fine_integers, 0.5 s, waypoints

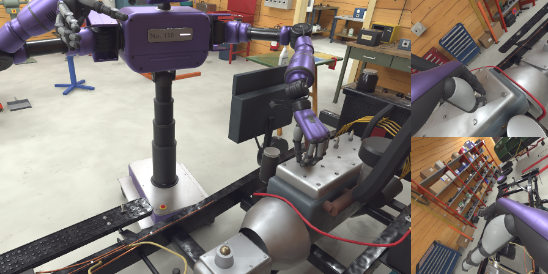R 623 -460 1492, 85 45 -27, 43 -89 -14, 168, tips 26 -19 216, 37 182 218, 7 183 219, -22 184 213, -49 181 180. L 913 356 891, 1 -1 -100, -100 1 -1, 9, tips 27 -63 217, 37 -96 219, 7 -100 220, -22 -93 213, -49 -96 191. Camera 1799 -675 1677, -77 43 -47, 46 88 5
62343,-45958,149184,-22089,-3806,-16122,16800,2625,-1853,21619,3685,18236,21831,697,18311,21929,-2189,18381,21281,-4910,18073,18003,91282,35560,89142,22107,-22321,117,902,2658,-6262,21721,3686,-9565,21929,707,-10003,21963,-2180,-9263,21297,-4852,-9592,19137

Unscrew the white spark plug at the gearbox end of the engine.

62331,-46015,149116,-22058,-3807,-16144,16800,2613,-1848,21619,3689,18233,21832,691,18310,21930,-2195,18379,21282,-4913,18070,18005,91728,35581,88942,29241,-11349,-89,0,2837,-8218,21114,3571,-8366,21492,762,-9219,21628,-2181,-9256,21299,-4847,-9587,19138
